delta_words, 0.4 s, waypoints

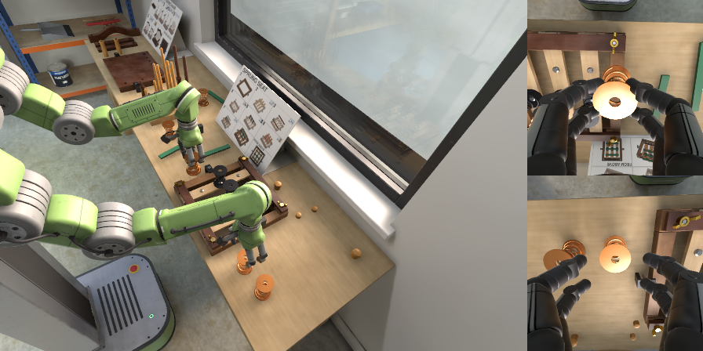R 22 784 392, 0 100 0, -55 0 84, 68, tips 18 -42 146, 18 42 147, -18 41 146, -18 -42 147. L -185 744 716, 0 100 0, -55 0 84, 24, tips 19 19 145, 18 -21 145, -18 -20 145, -18 21 145. Base. Camera 911, 7 75 66, 100 -9 0

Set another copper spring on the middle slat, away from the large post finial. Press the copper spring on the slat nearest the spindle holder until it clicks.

R right 2 down 12 away 4 tipaway 0 close 1t500500500i500500500m500500500r500500500 L right 25 down 30 near 35 tipaway 0 close 14t499476488i502535483m502536480r502467483 B500500500
